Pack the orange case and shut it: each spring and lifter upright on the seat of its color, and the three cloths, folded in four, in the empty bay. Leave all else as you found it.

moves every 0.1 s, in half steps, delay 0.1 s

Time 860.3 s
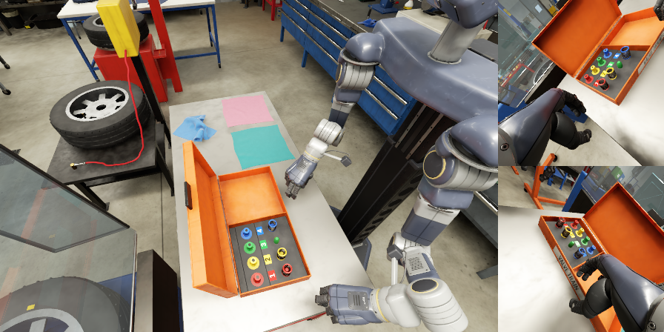C550 R545674363499600500427499432045t515517624i523577626m506576625r490540566l479539559e593670435 L554666270500600500598500481033t515477625i523429626m507429625r490460566l478461560e615667302

R533512587501498498500e522454634
R530526569
R524544547
R517546526
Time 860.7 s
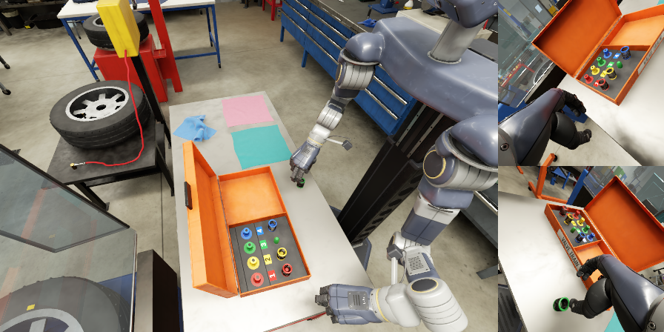C550 R552676380500600500428500430045t515517624i523577626m506577625r490540566l479539559e598661463 L554666270500600500598500482033t515477625i523429626m507429625r490460566l478461560e615667302

R513538515
R508522506
hold
R502502501
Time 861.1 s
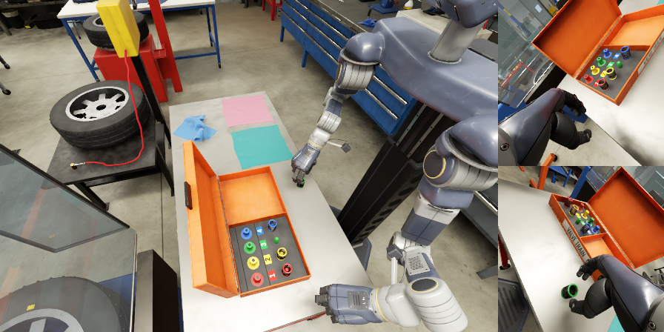C550 R555684384500600500428500431045t515517624i523577626m506577625r490540566l479539559e601653473 L554666270500600500598500481033t515477625i523429626m507429625r490460566l478461560e615667302

hold
hold
R502502501
R502510501m500499500
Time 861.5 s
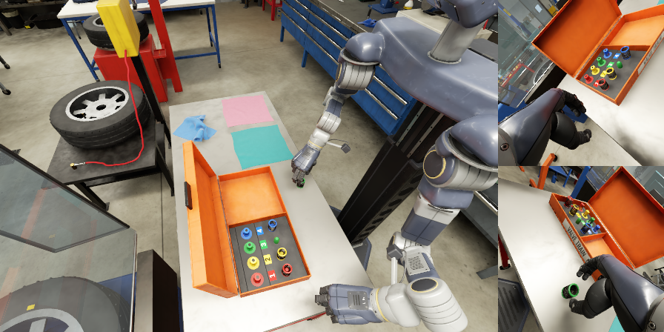C550 R555685384500600501428501431045t515517624i523577626m506577625r490540566l479539559e601653473 L554666270500600500598500482033t515477625i523429626m507429625r490460566l478461560e615667302

R500518503
R500522503t500501500
R502526501
R503526500
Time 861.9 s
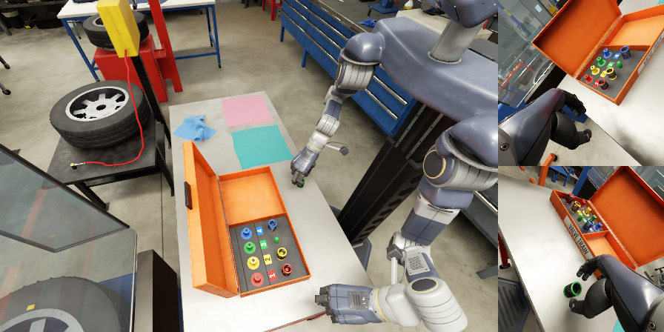C550 R554689385500600501428501431045t515517624i523577626m506576625r490540566l479539559e602652474 L554666270500600500598500482033t515477625i523429626m507429625r490460566l478461560e615667302

R502522501
R502514501
R502506501
hold
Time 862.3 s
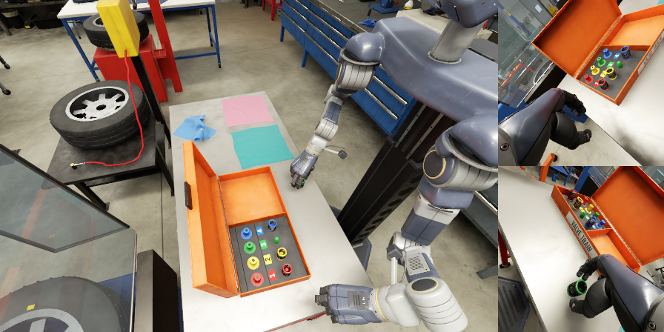C550 R555693384500600501428501431044t515517624i523577626m506576625r490540566l479539559e602651475 L554666270500600500598500482033t515477625i523429626m507429625r490460566l478461560e615667302

hold
Rt500505500i500494500m500495500
hold
Ri500494500m500495500
Rt500504500i500493500m500495500
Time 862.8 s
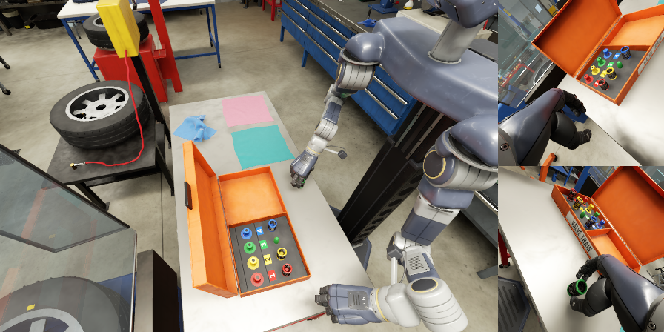C550 R555693385500600501428501431036t515521624i523572626m506572625r490540566l479539559e602651475 L554666270500600500598500482033t515477625i523429626m507429625r490460566l478461560e615667302

Rt500504500i500493500m500495500
Rt500504500i500493500m500495500
Rt500504500i500493499m500495500
Rt500504500m500495500
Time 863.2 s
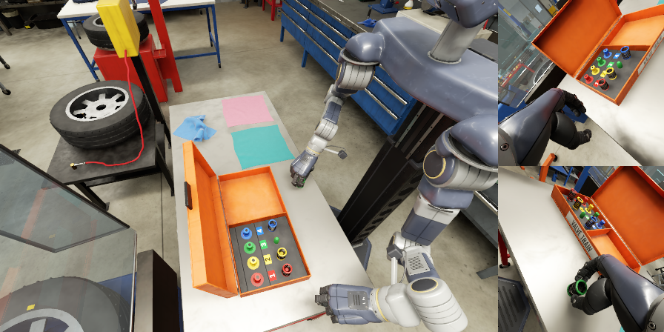C550 R555693385500600501428501431026t515525624i524564626m506567625r490540566l479539559e602651475 L554666270500600500598500482033t515477625i523429626m507429625r490460566l478461560e615667302

Rt500499500i500499499m500495500
Rt501505499i500497499m500498499
Rt501513497i499494498m500496498r500500497l500500498
Rt501515496l501500497
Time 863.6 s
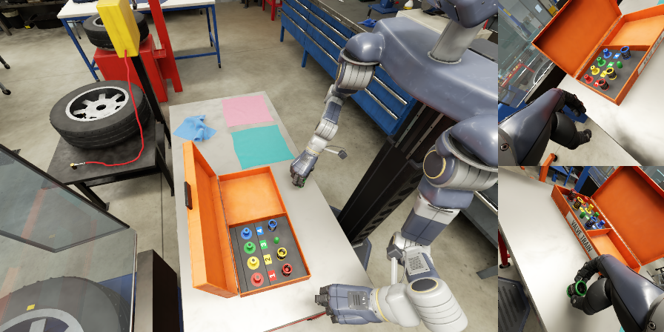C550 R555693385500600501428501431024t515524625i524562625m506564626r490540566l479539559e602651475 L554666270500600500598500482033t515477625i523429626m507429625r490460566l478461560e615667302

Ri499493499m500495498r500500497
Rr500500497l501501498
Rt502512497i499492498r500500497l500500498
Rr500500497l500500498
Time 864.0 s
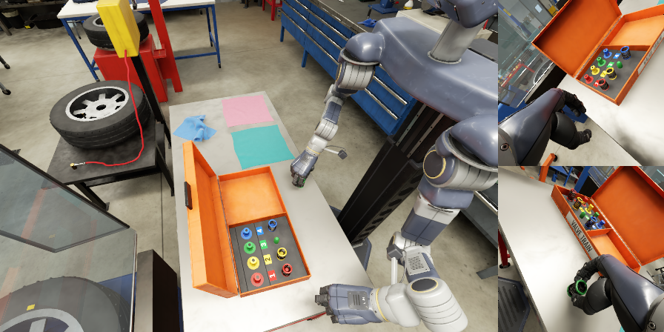C550 R555693384500600500428500431022t514526624i524562626m507565625r490540562l479540556e602651475 L554666270500600500598500482033t515477625i523429626m507429625r490460566l478461560e615667302

Rr500500497l500500498
hold
Ri498493498m499494498r500501497l500501498
R503502500
hold
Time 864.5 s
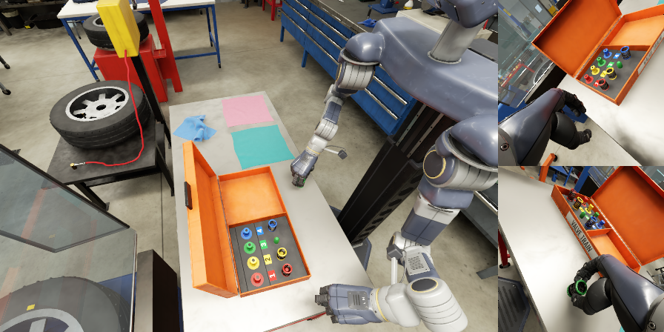C550 R555693385500600501428500431022t515526624i524562626m506564625r490541558l479540553e602651475 L554666270500600500598500482033t515477625i523429626m507429625r490460566l478461560e615667302

Rt502513497r499501498l500501498
Rt502515496i499492497m500494497
Rt502517496i498491497m500493497
Rt502518495m500492497r500502499
R502486501t502516496i498492498m500494498
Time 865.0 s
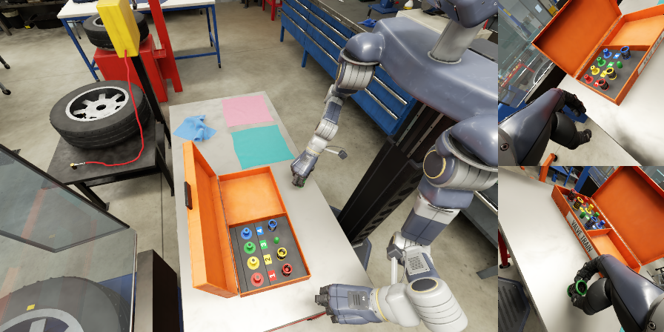C550 R555693384500600501428500431021t515526624i524561625m506564625r490542556l478542551e602651475 L554666270500600500598500482033t515477625i523429626m507429625r490460566l478461560e615667302

R502464501t503518495i499491497m500493497e491504498
R501438498t502514497i499492498m500494498
R501420498t502513497
R494418485t502515496
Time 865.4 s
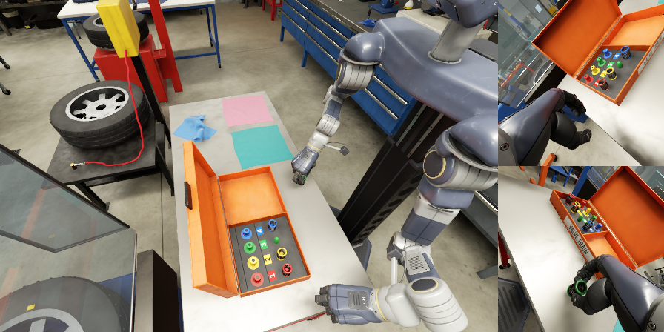C550 R555686384500600500428500430021t515526624i524562626m506564625r490543556l478542551e601653474 L554666270500600500598500482033t515477625i523429626m507429625r490460566l478461560e615667302

R484430465t502517496i498491497m500493497
R475452445500502500500i498490497m500492497
R467476429500504500500
R463490420500506500500t502518495
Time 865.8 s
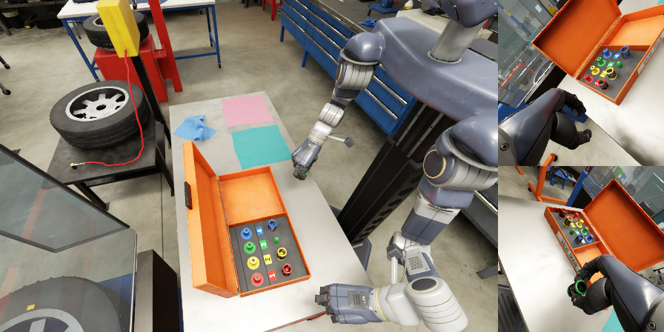C550 R551671377500600500428500431021t515526624i524562626m506564625r490543556l478542551e596666453 L554666270500600500598500482033t515477625i523429626m507429625r490460566l478461560e615667302

R462492419
R462494422499504502500
R462496422499506502500
R462496422499506502500
